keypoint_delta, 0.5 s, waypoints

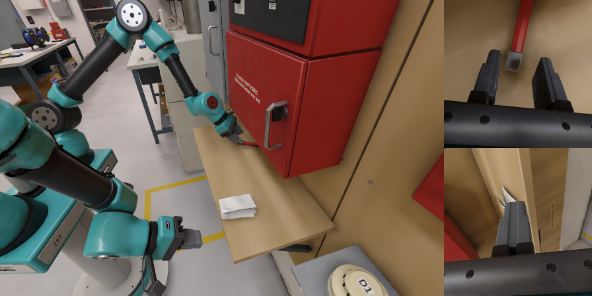R -98 475 259, 82 53 23, -51 85 -14, 0. L 31 483 713, 59 80 -2, -28 18 -94, 39. Camera 532, -4 61 79, 100 7 0

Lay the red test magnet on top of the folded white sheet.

R500500500 L507509506500499501498503485
